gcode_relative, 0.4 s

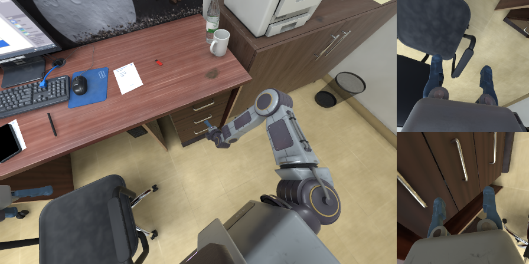R 426 -264 552, 73 -14 -67, -65 12 -75, 72. L 432 346 884, 0 0 -100, 0 -100 0, 72. Base. Camera 206 -33 1269, 31 -22 -93, -58 -81 0

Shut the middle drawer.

M2
